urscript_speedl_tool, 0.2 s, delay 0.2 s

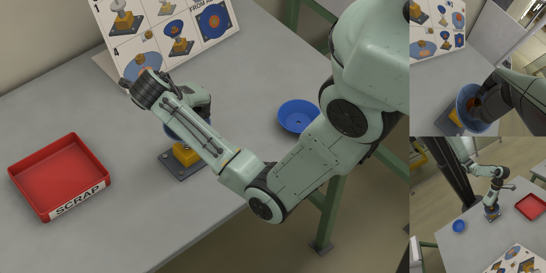R -57 1294 1081, -1 100 0, 68 0 74, 10, tips 19 36 149, 20 78 150, 8 53 88, -13 48 78. Base. Camera 1442, -1 78 62, 100 1 0

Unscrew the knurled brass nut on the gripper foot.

speedl(in_tool([0.002, -0.003, 0.001, 0.02, 0.01, -1.45]), a=5)
rq_move(255)
set_thumb([-0.003, 0.006, 0.000])
set_index([0.000, -0.008, -0.001])
set_middle([0.000, 0.000, -0.013])
set_ring([0.000, 0.000, -0.006])
set_base([0.000, 0.000, 0.00])
